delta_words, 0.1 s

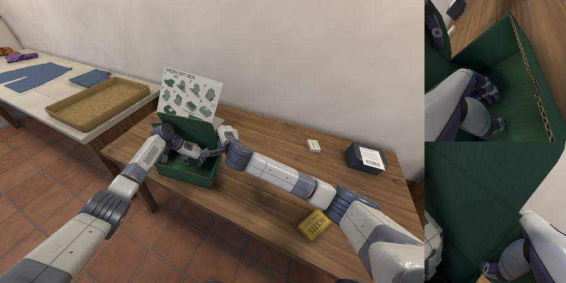R 31 494 506, -14 86 49, -7 -51 86, 44, tips 16 17 124, 21 76 126, 4 76 125, -13 76 121, -27 78 109. L -89 622 476, 1 100 8, -100 1 4, 29, tips 13 -24 125, 21 -68 125, 4 -69 125, -13 -69 122, -27 -72 109. Base. Head -7 45. Camera 640, 0 70 71, 100 0 0

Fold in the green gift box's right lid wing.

R left 1 down 4 near 18 tipnear 1 ccw 2 tipright 8 close 1t499500500i500500499r500499500l500500500 L left 1 down 4 away 1 tipaway 0 close 1t502498500i499499501m500500500r500500500l500499500 B500500500
